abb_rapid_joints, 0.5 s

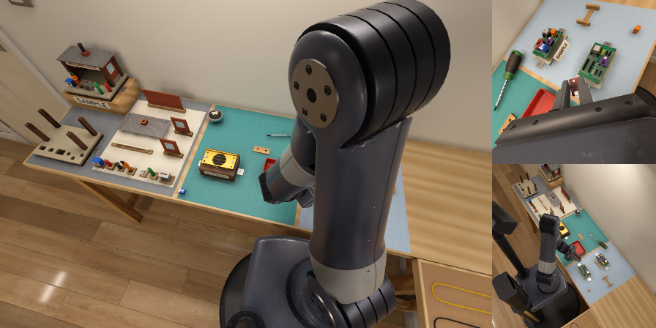R joints -42 33 132 -75 46 -21, 336 42 80, 47 -51 -72, -74 -67 0, 18. Torso joints 547. Base. Head 14 60. Camera 6 170 706, 49 12 -86, 24 -97 0
MoveAbsJ [-42.2,32.8,132.1,-75.1,45.7,-21.0], vmax, fine, tool0;
g_MoveTo 17.7;
Set_torso [546.7];
Set_base [0.0,0.0,0.0];
Set_head [13.9,59.7];

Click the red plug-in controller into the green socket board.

MoveAbsJ [-27.5,33.6,124.2,-55.8,48.2,-26.1], vmax, fine, tool0;
g_MoveTo 0.1;
Set_base [0.0,-0.1,0.0];
